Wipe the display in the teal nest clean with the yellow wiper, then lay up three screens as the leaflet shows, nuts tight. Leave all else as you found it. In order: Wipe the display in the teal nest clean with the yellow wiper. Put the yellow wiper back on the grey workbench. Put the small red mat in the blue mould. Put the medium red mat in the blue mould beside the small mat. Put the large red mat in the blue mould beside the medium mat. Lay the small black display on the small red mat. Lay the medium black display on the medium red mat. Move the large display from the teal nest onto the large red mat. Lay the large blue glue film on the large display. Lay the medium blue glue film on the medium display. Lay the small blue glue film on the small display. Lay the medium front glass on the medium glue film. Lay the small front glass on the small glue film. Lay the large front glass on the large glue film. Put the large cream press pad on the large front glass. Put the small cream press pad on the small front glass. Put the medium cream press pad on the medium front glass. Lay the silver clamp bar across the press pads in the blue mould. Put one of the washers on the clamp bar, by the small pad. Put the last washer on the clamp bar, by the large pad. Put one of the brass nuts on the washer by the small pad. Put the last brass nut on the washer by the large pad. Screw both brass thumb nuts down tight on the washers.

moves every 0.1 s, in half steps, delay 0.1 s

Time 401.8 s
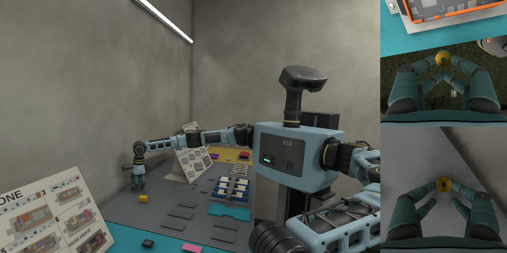C509 R428625520493600502453495588025t519480631i519521632m481519631r481481631e507560534 L532611317500600500549500587023t519519631i519480631m481493626r481506627e603544345

Rt500505498i500489496m500491496r500507497
Rt500509496i500484494m500486494r500512495
R503490499i500486495m500489496 L502498504500504500500
R503476499t500511496i500484494m500492497r500509497 L504498509500512500500
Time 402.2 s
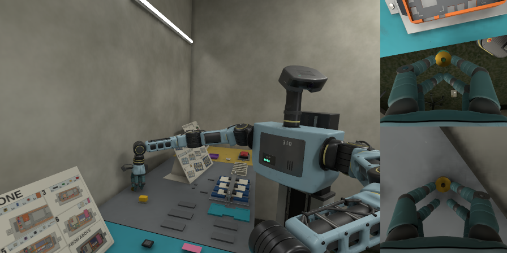C509 R428625520494600502453495588023t519480630i519519631m481508626r481491627e507560534 L532611318500600500549500587023t519519631i519480631m481493626r481506627e603544345

R504452498t500511497r500505499 L505496519500526500500
R505426499i500483494 L506494534500542500500
R516416489t500510497 L506492545500558500500
R534426474 L507492551502568501500
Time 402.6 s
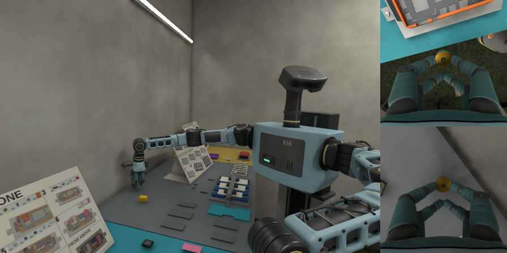C509 R429616520493600502453495588023t519481630i519519631m481506626r481493627e507557537 L532611322501600499565500576023t519519631i519480631m481493626r481506627e605543344

R561446452 L507492555502574501500
R585466431499498497500 L506492557502574501500e514490496
R603478417 L509492556500576500500
R611484410499498495500 L509492556500576500500
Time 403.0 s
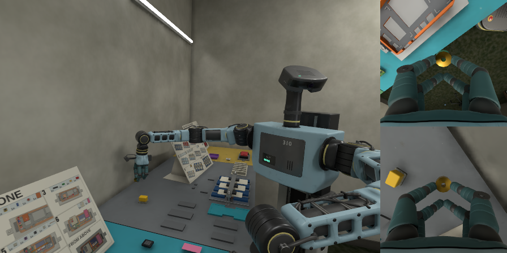C509 R438609512493600502452495588023t519481630i519519631m481506626r481493627e512555545 L532610330500600499588500548023t519519631i519480631m481493626r481506627e608542343

R615484408499498495500e517488526 L509494556501576498500
R618486407499496495500 L506492557503576499500
R618486407499496495500 L506492557503576499500
R619488405497496494500 L506492557502574501500
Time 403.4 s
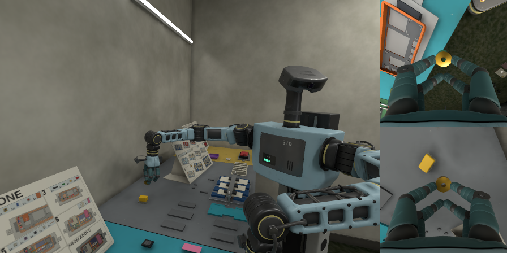C509 R458607495494600502451495587023t519481630i519519631m481506626r481493627e514553549 L533608340500600500600500502023t519519631i519480631m481493626r481506627e609541342

R616486406 L506494557500574500500
R616486406499498495500 L506492557500574500500e499492502
R616486406499498495500 L506492557500576500500
R616486406499496495500 L506492557502576501500
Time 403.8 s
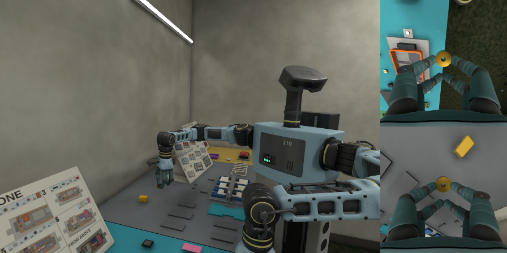C509 R476605480496600501449497586023t519481630i519519631m481506626r481493627e513554548 L534607349500600499592500461023t519519631i519480631m481493626r481506627e610541342

R617486404e471510455 L506494557503576499500
R616486406499496495500 L506492557501576498500
R611486410 L506492557501576498500
R601488420499498495500 L506492557500576500500
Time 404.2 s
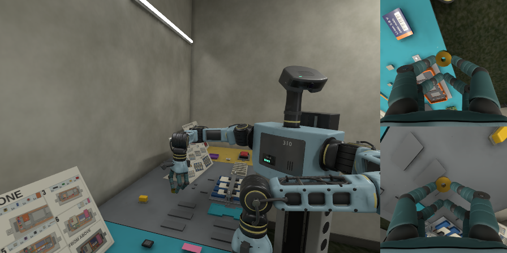C509 R492603467498600501448498585023t519481630i519519631m481506626r481493627e509556540 L534606357500600499571500430023t519519631i519480631m481493626r481506627e609540342

R581490434 L508494558502574501500e488496505
R560492454 L508494558502574501500e491494504
R538496471 L508492558500576500500e482494508
L506492557500576500500e482496508
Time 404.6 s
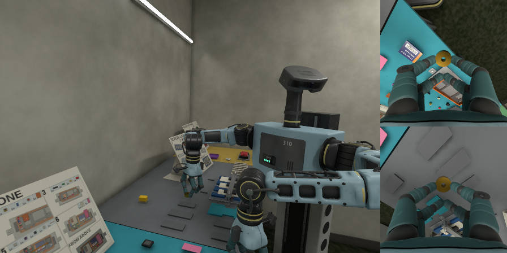C509 R504601457499600501447499585023t519481630i519519631m481506626r481493627e505558532 L535606366500600500536500407023t519519631i519480631m481493626r481506627e607540343

R510498494498498499500 L505492559500576500500e482496508
L506492557501576498500
L506492557501576498500
L506492557501576498500
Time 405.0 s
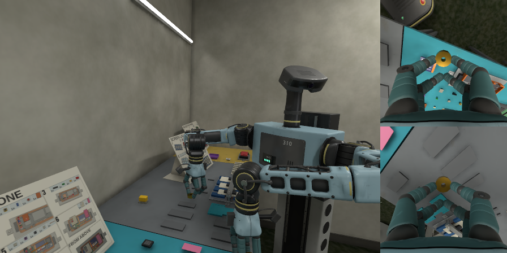C509 R505601456500600500447500585023t519481630i519519631m481506626r481493627e505558531 L536605375500600500494500400023t519519631i519480631m481493626r481506627e605539344

L506492557502574501500
L506492557502574501500
L506492557502574501500e476492514
L506492557500576500500e473496514
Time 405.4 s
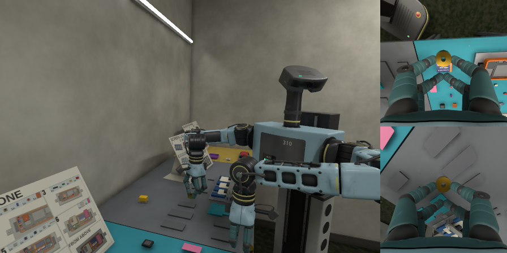C509 R506601456500600500447500585023t519481630i519519631m481506626r481493627e505558531 L536603384500600500454500411023t519519631i519480631m481493626r481506627e601539346

L507492555500572500500e476494514
L507494548500564500500e476500514
L505494538500552500500e482498510
L504496528500538500500
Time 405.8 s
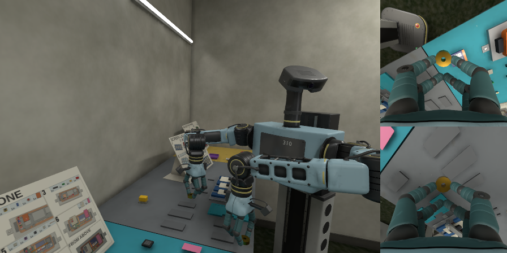C509 R505601456500600500447500585023t519481630i519519631m481506626r481493627e505558531 L537602394500600500421500438023t519519631i519480631m481493626r481506627e598538348

L503496518502524501500
hold
L502498504
hold
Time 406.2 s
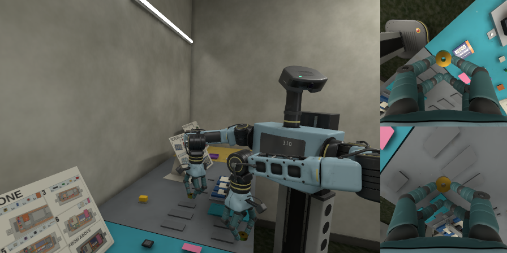C509 R505601456500600500447500585023t519481630i519519631m481506626r481493627e505558531 L537602396500600500415500447023t519519631i519480631m481493626r481506627e597538348

hold
B499500498
B497499490
B493498479
L503498502498500499500 B488498468
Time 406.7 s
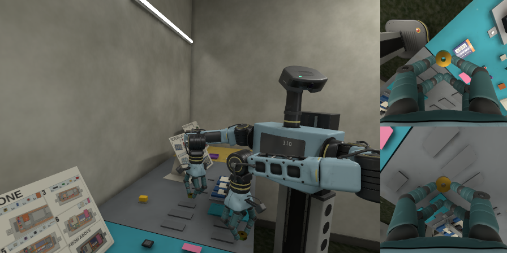C509 R506601458500600500448500586023t519481630i519519631m481506626r481493627e508558535 L536602398500600501414500449023t519519631i519480631m481493626r481506627e594538350

B484497458
B482497449
B479496441
R500500500 B476496433
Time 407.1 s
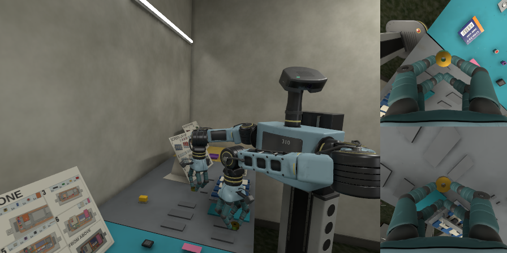C509 R512601481500600500462500593023t519481630i519519631m481506626r481493627e525558555 L533602416500600500407500463023t519519631i519480631m481493626r481506627e583538359

B474496427
B472496423
B471495421
L503498499 B471495419
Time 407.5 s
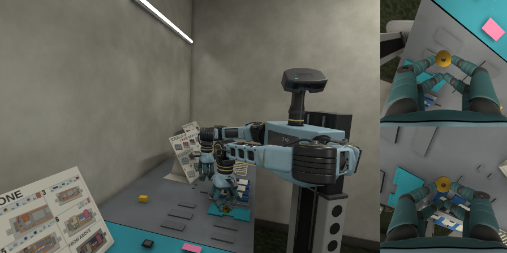C509 R525601507500600500481500598023t519481630i519519631m481506626r481493627e557558581 L533602440500600500402500482023t519519631i519480631m481493626r481506627e569538376

B471496420
B472496422
B473496426
B475496431
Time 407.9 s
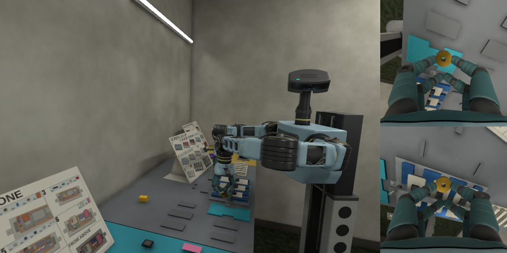C509 R550601538500600500507500600023t519481630i519519631m481506626r481493627e594558598 L539602470500600500400500508023t519519631i519480631m481493626r481506627e559538397

B478496437
B481496445
B484497454
B487498465
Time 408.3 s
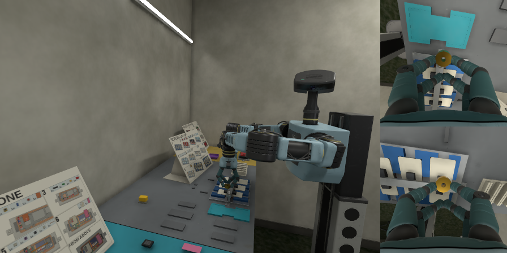C509 R567601552500600500522500597023t519481630i519519631m481506626r481493627e623558606 L547602487500600500403500523023t519519631i519480631m481493626r481506627e555538413

B491498475
B495499486
hold
hold
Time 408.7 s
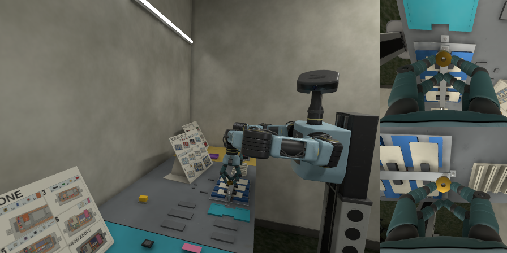C509 R575601557500600500529500596023t519481630i519519631m481506626r481493627e632558607 L551602494500600500404500529023t519519631i519480631m481493626r481506627e554538418

hold
hold
hold
hold
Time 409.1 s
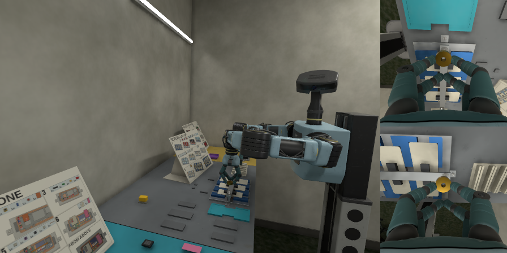C509 R575601557500600500528500596023t519481630i519519631m481506626r481493627e631558607 L551602493500600500404500529023t519519631i519480631m481493626r481506627e554538417

hold
R503514499 L502514501
R506528501500502500500 L502530501500502500500
R508538502500504500500 L503538502
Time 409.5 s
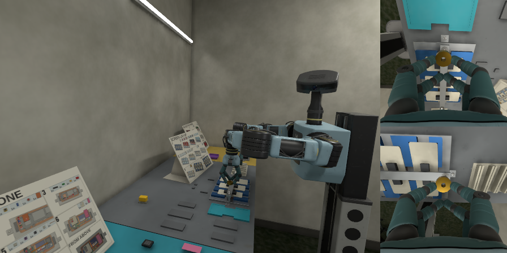C509 R575602557500600500528500596023t519481630i519519631m481506626r481493627e632559607 L551603493500600500404500529023t519519631i519480631m481493626r481506627e554539418

R508538502 L503536502
R506526501 L502524501502502501500
L503514499
hold
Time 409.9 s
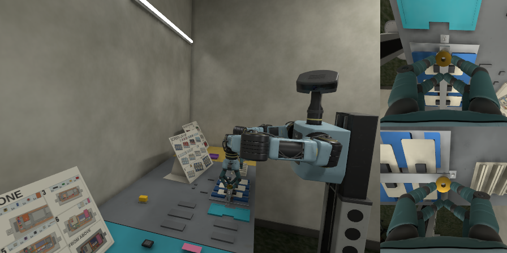C509 R576608557500600500530500595023t519481630i519519631m481506626r481493627e633560607 L551609494500600500405500530023t519519631i519480631m481493626r481506627e554541418

hold
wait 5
R504500498 L500500500
R504502498 L499502502
R505506499 L496504502
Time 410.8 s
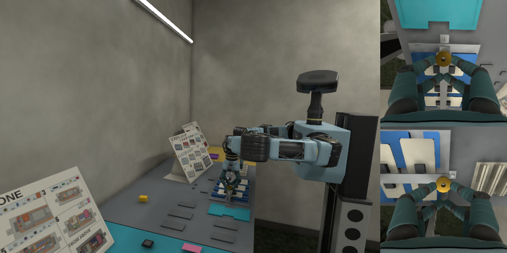C509 R576608557500600500530500595023t519481630i519519631m481506626r481493627e634561607 L551609494500600500405500530023t519519631i519480631m481493626r481506627e554542418

R505508499 L497506501
R505508499 L500508500
R504508498 L501508498
R501510498 L501510498
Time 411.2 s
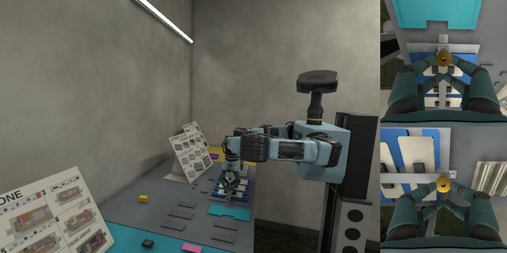C509 R577610557500600500530500595023t519481630i519519631m481506626r481493627e634561607 L550610494500600500405500530023t519519631i519480631m481493626r481506627e554542419

R501512498 L501512498
R501514498 L501512498
R500498500 L501498498
R500496500 L500494500
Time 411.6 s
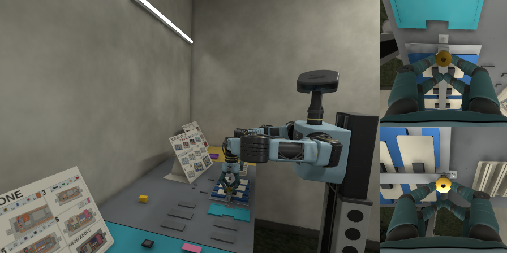C509 R577611557499600500530500595022t519481630i519519631m481506626r481493627e634561607 L550612494500600500405500530023t519519631i519480631m481493626r481506627e553543419

hold
hold
hold
hold
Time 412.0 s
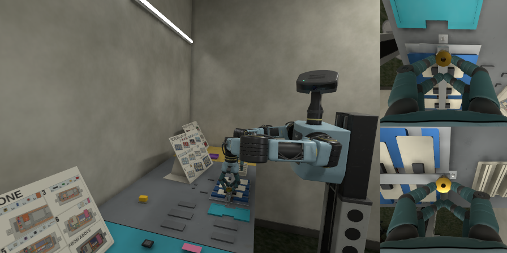C509 R577611557500600500530500595023t519481630i519519631m481506626r481493627e634561607 L550612494500600500405500530023t519519631i519480631m481493626r481506627e554543419

hold
R503496499 L503496499
R503490499 L503492499
R502486501 L503490499
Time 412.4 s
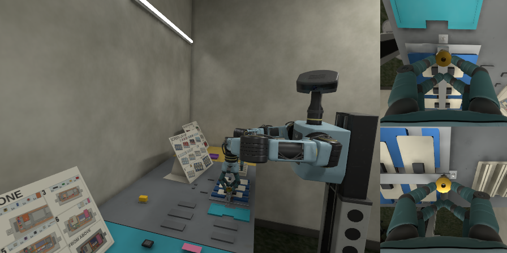C509 R577610557500600500530500595023t519481630i519519631m481506626r481493627e634561607 L550611494500600500405500530023t519519631i519480631m481493626r481506627e554543419

L503488499
L503486499
hold
hold
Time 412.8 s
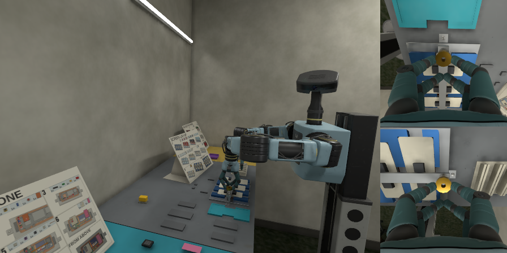C509 R577609557500600500530500595023t519481630i519519631m481506626r481493627e634561607 L550609495500600500405500530023t519519631i519480631m481493626r481506627e554542419

hold
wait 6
R501500498 L502500497
R501504498 L502504497
R501506498 L502508497
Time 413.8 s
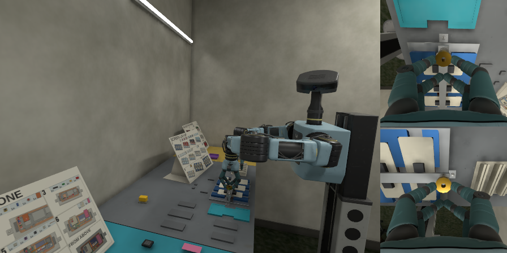C509 R577609557500600500530500595023t519481630i519519631m481506626r481493627e634561607 L550609494500600500405500530023t519519631i519480631m481493626r481506627e554542419

R501508498 L501510498
R501510498 L501510498
R501512498 L501512498
R501514498 L501512498
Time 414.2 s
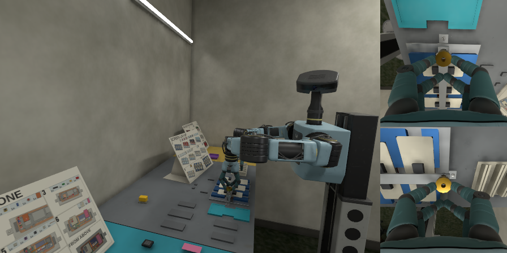C509 R576611557500600500530500595023t519481630i519519631m481506626r481493627e634561607 L550611494500600500405500530023t519519631i519480631m481493626r481506627e554543419

R502514497 L503514499
R502512497 L503514499
R503508499
hold
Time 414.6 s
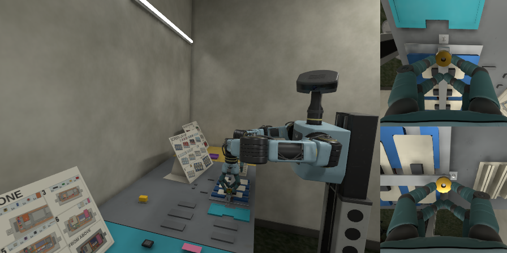C509 R577613557500600500530500595023t519481630i519520631m481506626r481493627e634562607 L550614495500600500405500530023t519519631i519480631m481493626r481506627e553544419

hold
hold
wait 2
R500498496500506500500 L508500495500538500500
R500498496500512500500t500509498i500484494m500498500r500501499 L514500492500576500500t500491498m500502500r500498500
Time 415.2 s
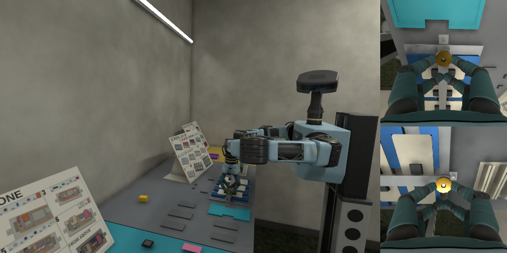C509 R577613557500600500531500595023t519481630i519520631m481506626r481493627e634562607 L551614494500600500406500534023t519519631i519480631m481493626r481506627e553544419

R500500496500518500500m500499500 L517500487500608500500t500492498i500517494r500499500e502496489
R500500496500518500500t500508498i500485495 L516500484500618500500i500516494m500501500e502494492
R500500496500520500500r500501500 L513500482500622500500r500499499e503492488
R500500496500518500500t500506498i500489496m500499500r500501500 L511500481500618500500t500494498i500512496
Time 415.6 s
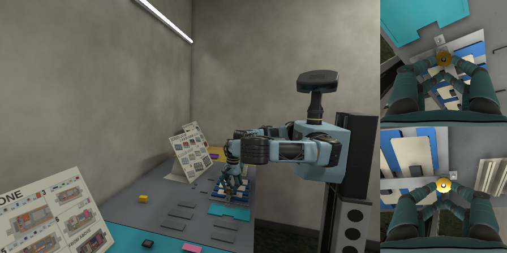C509 R576613557500600500540500592023t519481631i519520631m481507627r481493627e634563607 L553614492500600500443500582023t519520631i519481631m481493627r481507627e554544417

R500500496500516500500t500502500i500496499m500499500r500501500 L506500485500588500500t500498500i500504499m500501500r500499500
R501500498500504500500t500499500i500501500m500501500r500499500 L503500490500544500500t500501500i500499500m500499500r500501500
R501500505500458500500t500497500i500503500m500503500r500497500 L499500502500474500500t500503500i500497500m500497500r500503500
R504500514500408500500t500495500i500505500m500505500r500495500 L495500513500414500500t500505500i500495500m500495501r500505501
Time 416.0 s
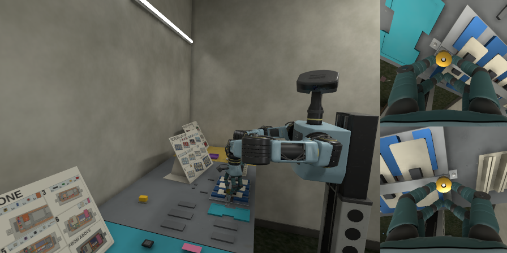C509 R576613557500600500544500590026t518480631i519521631m481507627r481492627e634563607 L554614491500600500475500597026t519521631i519479631m481492627r481508627e554544416

R505498519500370500500t500493500i500506500m500513502r500488502 L490498517500372500500t500507499i500492500m500487502r500513502e496502519
R503498523500356500500t500497500i500503500m500514503r500487503 L485498517500356500500t500503500i500496500m500486503r500514503e497496521
R497498521500350500500t500499500m500512503r500489503e508484507 L483498513500350500500i500499500m500488502r500512502
R492500521500350500500m500508502r500493502 L481500509500350500500t500499500m500493502r500507502
